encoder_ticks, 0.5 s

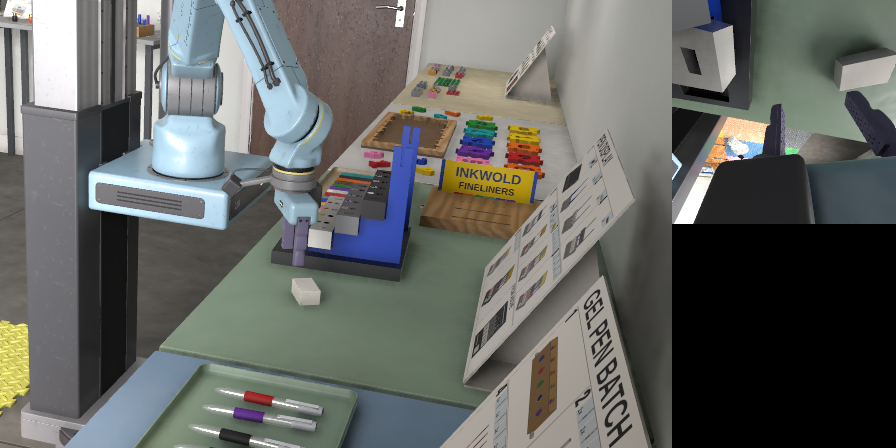R joints 68 42 25 105 -38 45 -69, 380 -395 56, 0 0 -100, 48 -88 0, 61. Torso joints 470. Base. Camera 667 -1573 494, -17 93 -31, 97 21 9
2824,2528,2328,3238,1614,2565,1263,61,470,0,0,2048

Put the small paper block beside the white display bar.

2811,2577,2329,3106,1603,2661,1191,61,470,0,0,2048
